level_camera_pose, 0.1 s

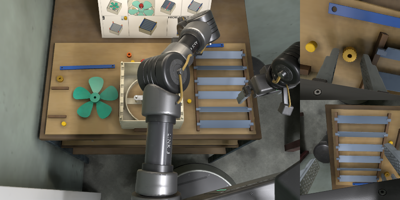R 328 789 278, 0 100 0, -97 0 -25, 110. L 142 1006 498, 0 100 -1, 100 0 0, 38. Base. Camera 1045, 1 95 31, 100 -1 0
R582697320500600500403500475110 L536752374500600499600500500038 B500500500

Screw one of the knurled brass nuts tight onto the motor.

L536754375500600500600500500037
